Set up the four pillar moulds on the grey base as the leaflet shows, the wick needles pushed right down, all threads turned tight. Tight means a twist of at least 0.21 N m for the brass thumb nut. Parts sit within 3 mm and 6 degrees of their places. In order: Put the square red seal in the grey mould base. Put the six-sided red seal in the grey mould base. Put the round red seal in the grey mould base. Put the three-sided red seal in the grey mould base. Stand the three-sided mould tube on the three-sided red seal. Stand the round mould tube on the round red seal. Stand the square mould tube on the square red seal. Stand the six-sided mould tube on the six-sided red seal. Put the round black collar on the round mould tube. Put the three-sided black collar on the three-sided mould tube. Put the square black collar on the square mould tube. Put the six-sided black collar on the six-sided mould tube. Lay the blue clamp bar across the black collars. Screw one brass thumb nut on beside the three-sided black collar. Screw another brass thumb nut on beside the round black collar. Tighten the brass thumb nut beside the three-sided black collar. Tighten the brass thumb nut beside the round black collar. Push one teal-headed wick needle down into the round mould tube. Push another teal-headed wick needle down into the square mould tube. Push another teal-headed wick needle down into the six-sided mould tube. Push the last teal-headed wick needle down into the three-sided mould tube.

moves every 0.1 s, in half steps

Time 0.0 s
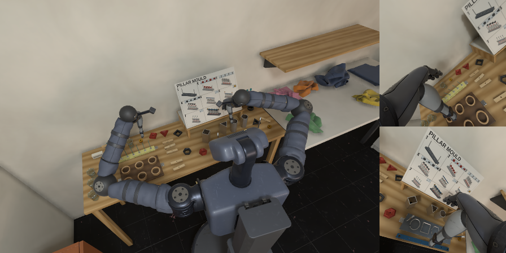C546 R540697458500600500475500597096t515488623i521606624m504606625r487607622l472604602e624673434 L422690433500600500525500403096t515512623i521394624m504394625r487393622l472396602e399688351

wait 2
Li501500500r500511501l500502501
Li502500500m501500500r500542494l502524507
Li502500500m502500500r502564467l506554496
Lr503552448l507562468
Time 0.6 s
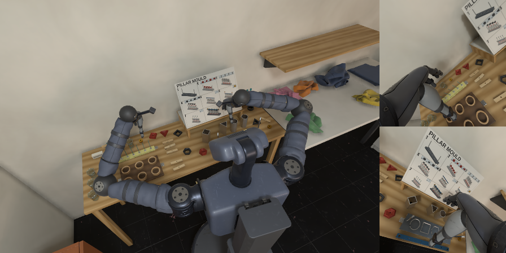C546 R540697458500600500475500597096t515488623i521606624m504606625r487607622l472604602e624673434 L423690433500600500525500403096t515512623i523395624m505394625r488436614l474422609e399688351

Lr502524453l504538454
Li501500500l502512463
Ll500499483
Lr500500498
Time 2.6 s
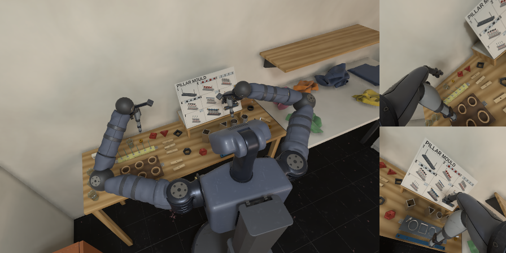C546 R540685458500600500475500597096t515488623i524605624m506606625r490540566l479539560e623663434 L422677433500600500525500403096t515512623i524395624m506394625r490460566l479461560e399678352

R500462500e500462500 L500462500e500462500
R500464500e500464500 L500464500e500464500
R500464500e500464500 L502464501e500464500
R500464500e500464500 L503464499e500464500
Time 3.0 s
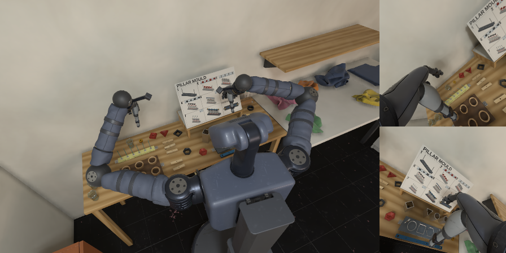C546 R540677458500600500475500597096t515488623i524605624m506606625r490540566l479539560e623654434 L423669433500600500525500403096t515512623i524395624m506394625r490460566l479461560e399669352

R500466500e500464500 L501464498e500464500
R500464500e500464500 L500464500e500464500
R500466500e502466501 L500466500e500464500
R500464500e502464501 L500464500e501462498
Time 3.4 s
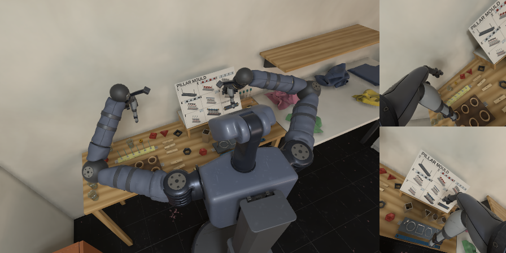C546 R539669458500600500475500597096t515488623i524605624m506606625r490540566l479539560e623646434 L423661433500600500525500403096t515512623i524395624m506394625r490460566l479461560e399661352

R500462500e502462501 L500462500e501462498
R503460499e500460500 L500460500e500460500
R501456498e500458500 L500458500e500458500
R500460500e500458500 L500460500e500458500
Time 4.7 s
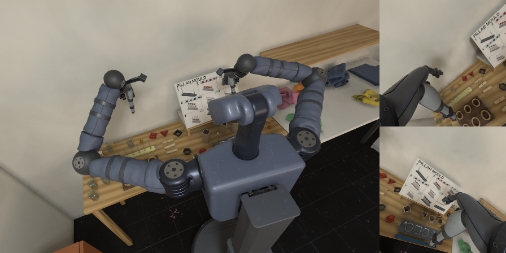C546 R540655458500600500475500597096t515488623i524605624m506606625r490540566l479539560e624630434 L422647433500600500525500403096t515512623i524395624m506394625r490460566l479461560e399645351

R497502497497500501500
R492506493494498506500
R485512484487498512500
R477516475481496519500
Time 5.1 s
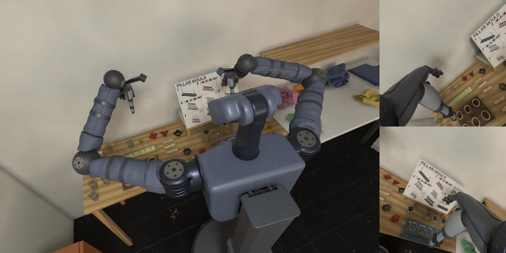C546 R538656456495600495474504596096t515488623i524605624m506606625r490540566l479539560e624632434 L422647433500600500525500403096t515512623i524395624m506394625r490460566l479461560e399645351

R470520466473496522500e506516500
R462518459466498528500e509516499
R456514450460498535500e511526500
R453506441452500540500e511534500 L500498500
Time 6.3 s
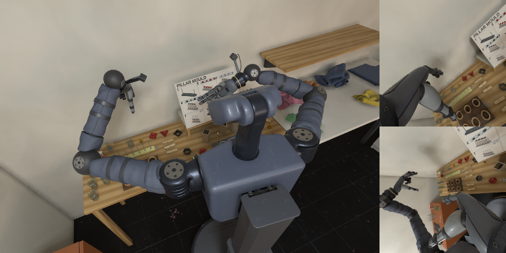C546 R510635425428484432446575539096t515488623i524605624m506606625r490540566l479539560e632655432 L422647433500600500525500403096t515512623i524395624m506394625r490460566l479461560e399645351

R514412567385530544500e520550480
R530430596379530542500e526548475
R542454621377530541500e522546474
R551488635376532537500e523546472
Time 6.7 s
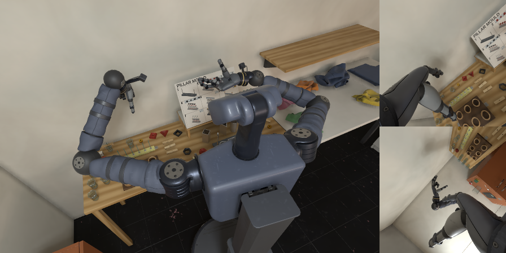C546 R516617446434425493426566487096t515488623i524605624m506606625r490540566l479539560e637664427 L422647433500600500525500403096t515512623i524395624m506394625r490460566l479461560e399645351

R549526619380528532500e521542471
R535566587387524525500
R520600556393520515500
R529628555388522511500e515538471
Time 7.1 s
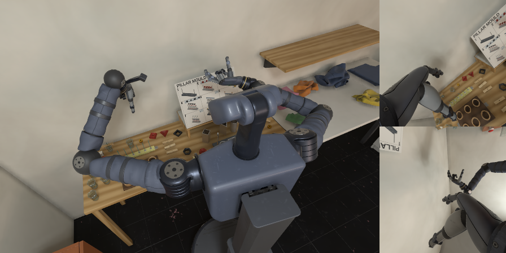C546 R525630470453442566412527461096t515488623i524605624m506606625r490540566l479539560e641672421 L423647433500600500525500403096t515512623i524395624m506394625r490460566l479461560e399645351

R559654574376530513500
R583672576369536517500
R593676555369540521500
R594670523378542520500e529514460
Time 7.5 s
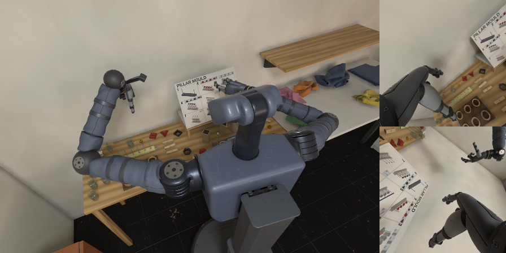C546 R541669485477521595403483480096t515488623i524605624m506606625r490540566l479539560e646678413 L423647433500600500525500403096t515512623i524395624m506394625r490460566l479461560e399645351

R591658496387544519500e527512461
R587638478396546518500e523506466
R580616467407546516500e522500469
R570596459419544512500e520498473
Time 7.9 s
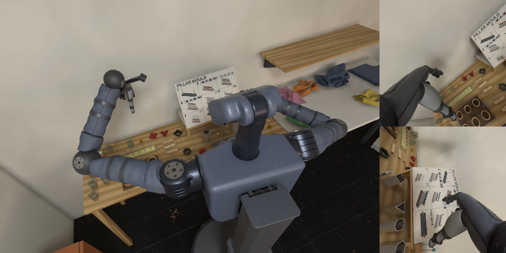C546 R561702480496582557409474532096t515488623i524605624m506606625r490540566l479539560e652679404 L422647433500600500525500403096t515512623i524395624m506394625r490460566l479461560e399645351

R560578456431540509500e516496478
R552560457442536507500e514496479
R540546459452530504500e510498484
R531534467463524504500e508496488
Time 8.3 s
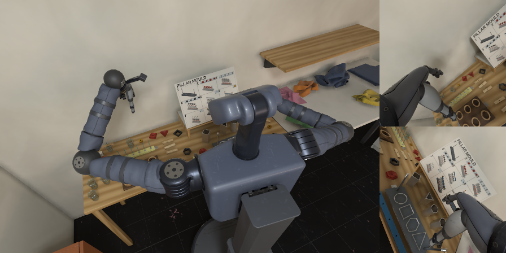C546 R573717469500599515423491563096t515488623i524605624m506606625r490540566l479539560e655679400 L423647433500600500525500403096t515512623i524395624m506394625r490460566l479461560e399645351

R522524474471518503500e508498490
R514514484483512500500
R507506492492506499500
R501502496
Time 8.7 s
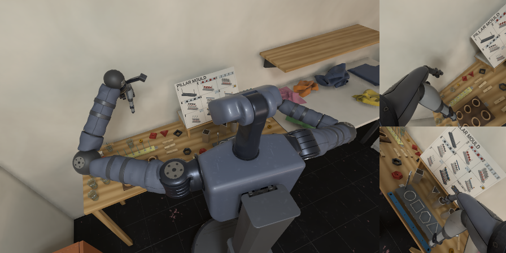C546 R576721464500600500430500571096t515488623i524605624m506606625r490540566l479539560e656678398 L423647433500600500525500403096t515512623i524395624m506394625r490460566l479461560e399645351

hold
hold
Re496510499
Re490532492
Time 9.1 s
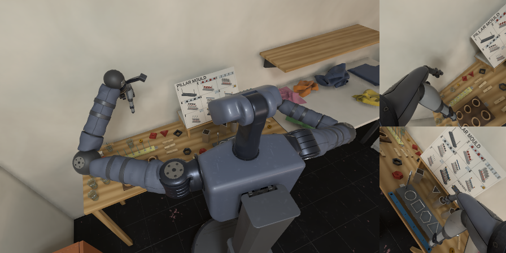C546 R576721464500600500430500571096t515488623i524605624m506606625r490540566l479539560e656679398 L422647433500600500525500403096t515512623i524395624m506394625r490460566l479461560e399645351

Re481550489
Re475558487
Re469560487
Re464562487
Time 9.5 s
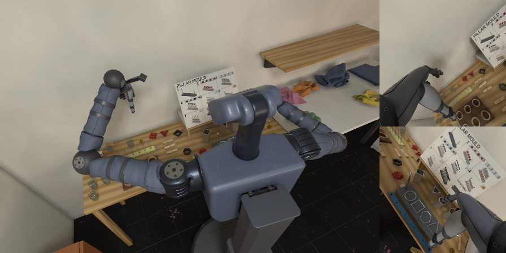C546 R576721464500600500430500571096t515488623i524605624m506606625r490540566l479539560e651691395 L423647433500600500525500403096t515512623i524395624m506394625r490460566l479461560e399645351

Re457564489
Re457558491
hold
hold
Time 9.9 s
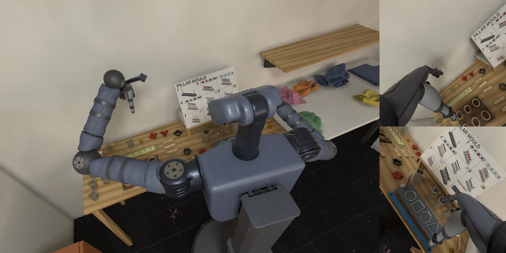C546 R576721464500600500430500571096t515488623i524605624m506606625r490540566l479539560e644702393 L422647433500600500525500403096t515512623i524395624m506394625r490460566l479461560e399645351

hold
R502492475t500502501i500497501m500498500e507500486
R503484450t500510501i500487501m500490500
R504482440t500511501i500485501m500488500
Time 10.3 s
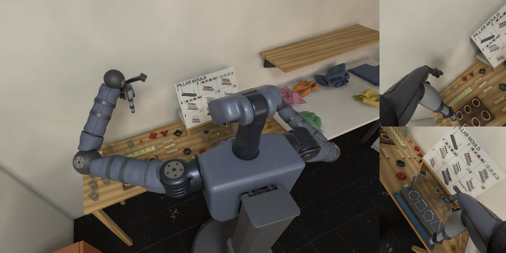C546 R577719457500600500430500571090t515494624i524597626m506600625r490540566l479539560e646701390 L423647433500600500525500403096t515512623i524395624m506394625r490460566l479461560e399645351

R504484446498498499500t500513501i500488500m500488500
R501490467t500512500i500490500m500488500
Rt500511500i500496500m500489500
R500500500t500505500i500496500m500495500
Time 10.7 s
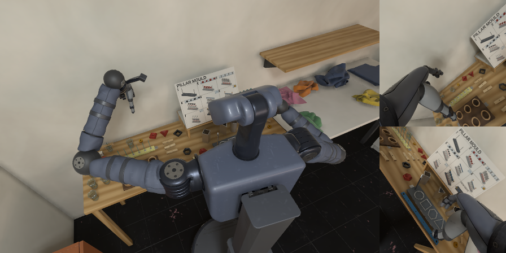C546 R577717452500600500429500571063t515508624i524586626m506586625r490540566l479539560e649699386 L423647433500600500525500403096t515512623i524395624m506394625r490460566l479461560e399645351

R500500500500500500500t500501500i500501500m501500500
Rt500507500i500496500m500497500r500500499l500500499
Rt500502500i500498500m500498500r500501500l501500500
Rt500507500i500496500m500495500r500500499l500500499
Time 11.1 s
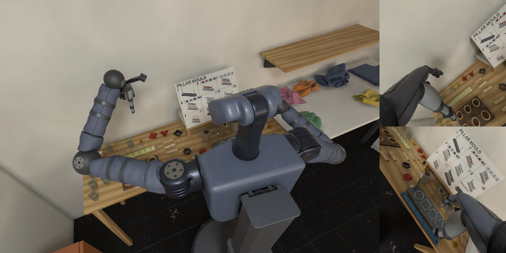C546 R577717451500600500429500571057t515512625i524583626m506584625r490540566l479539559e649699386 L423647433500600500525500403096t515512623i524395624m506394625r490460566l479461560e399645351

Rt500498500i500500499m500499500r500500501l500500501
hold
Ri500501500m500501500 B502500506
B505500516
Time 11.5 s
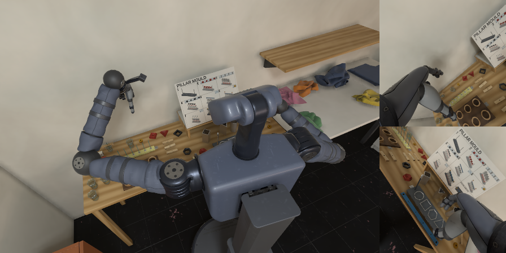C546 R576717452500600500429500570058t515511625i524583625m506583625r490540567l478539560e649699387 L422647432500600500526500404096t515512623i524395624m506394625r490460566l479461560e399645350

Rr500500499 B509500529
L496502500 B513500539
R495500502 B517501549
L496502500 B519501558
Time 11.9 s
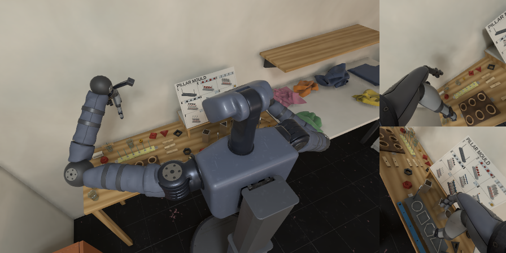C546 R558717462500600500420500560058t515510625i524583625m506583625r490540566l478539560e640700404 L407647422500600500539500408096t515512623i524395624m506394625r490460566l479461560e396645340

B521501565
R498500499 B523502570
L499500497 B525502575
B526502577
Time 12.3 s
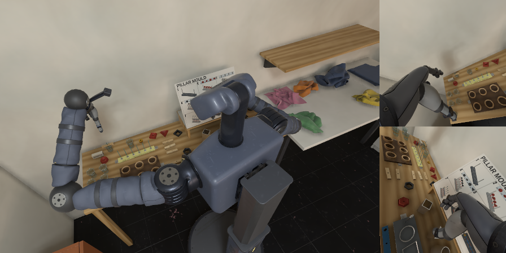C546 R525717472500600500409500542058t515510625i524583625m506583625r490540566l478539560e619700433 L387647401500600500558500418096t515512623i524395624m506394625r490460566l479461560e394645318

B526502577
B526502577
B525502574
B523502569
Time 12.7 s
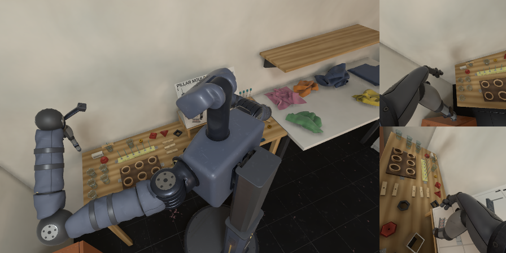C546 R488717476500600500402500520058t515510625i524583625m506583625r490540566l478539560e588700459 L371647374500600500575500434096t515512623i524395624m506394625r490460566l479461560e396645296

B521501563
B519501555
L503498501 B516501547
R503500501 B513501538
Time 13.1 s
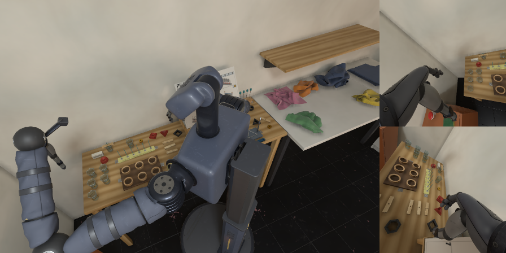C546 R463717473501600500400501504058t515510625i524583625m506583625r490540566l478539560e563700474 L363647354500600500584500446096t515512623i524395624m506394625r490460566l479461560e402645280

L503498501 B509501527
L503498501 B505500515
R504498500 L504498503
hold
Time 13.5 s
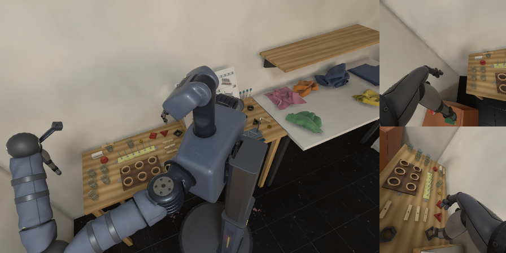C546 R457717472500600500400500500058t515510625i524583625m506583625r490540566l478539560e555699477 L362647350500600500586500450096t515512623i524395624m506394625r490460566l479461560e404645275

hold
L500500500
hold
hold
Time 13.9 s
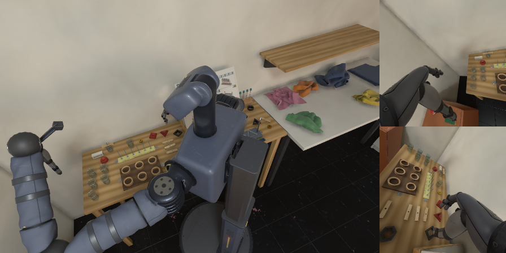C546 R458717472500600500400500500058t515510625i524583625m506583625r490540566l478539560e555699477 L362647350500600500586500450096t515512623i524395624m506394625r490460566l479461560e403645275

hold
hold
R476522509500502500500
R447548518500504500500
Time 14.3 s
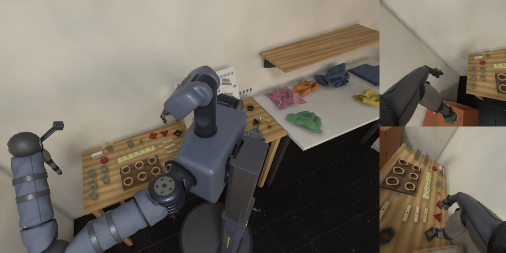C546 R454721473500600500400500501058t515510625i524583625m506583625r490540566l478539560e553700477 L362647350500600500586500450096t515512623i524395624m506394625r490460566l479461560e403645275

R427564523500506500500
R421570524500506500500
R420574527501506502500
R418574528501508502500
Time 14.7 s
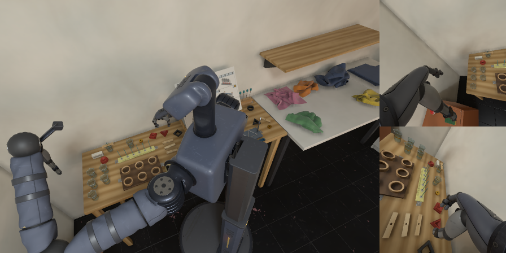C546 R437736479501600499400501505058t515510625i524583625m506583625r490540566l478539560e539708474 L362647350500600500586500450096t515512623i524395624m506394625r490460566l479461560e403645275

R418574528501508502500
R418572528501508502500
R420572527501506502500
R427568523503506501500
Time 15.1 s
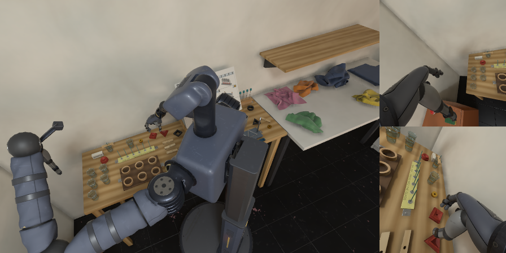C546 R420752485501600499401501510058t515510625i524583625m506583625r490540566l478539560e523712469 L362647350500600500586500450096t515512623i524395624m506394625r490460566l479461560e403645275

R447554518
R468540511501504502500
R486522507
R496510502
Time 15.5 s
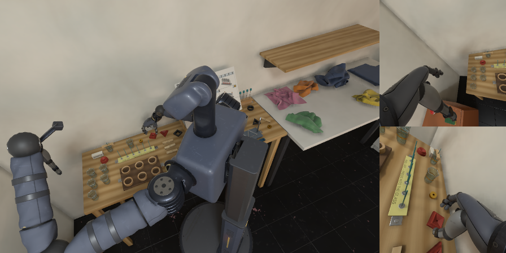C546 R413759487500600500401500513058t515510625i524583625m506583625r490540566l478539560e514713467 L362647350500600500586500450096t515512623i524395624m506394625r490460566l479461560e403645275

hold
R500502500
hold
hold
hold
